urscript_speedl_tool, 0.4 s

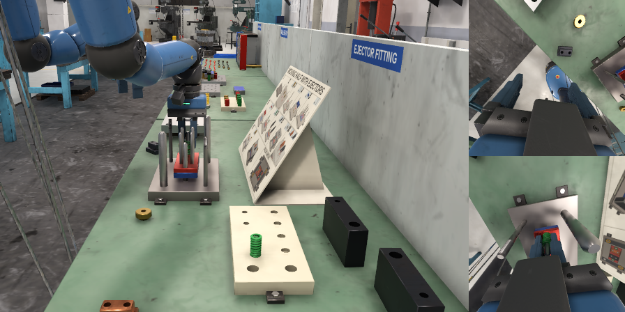R -112 311 1064, 1 100 0, 100 -1 4, 18. L -304 216 1268, 0 100 0, 60 0 -80, 94. Base. Camera 398, 1 31 95, 100 -2 0

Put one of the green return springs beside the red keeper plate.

speedl(in_tool([0.000, 0.000, 0.000, 0.00, 0.00, 0.00]), a=5) # right
rq_move(158) # right
speedl(in_tool([0.000, 0.000, 0.000, 0.00, 0.00, 0.00]), a=5) # left
rq_move(0) # left
set_base([0.000, 0.000, 0.000])
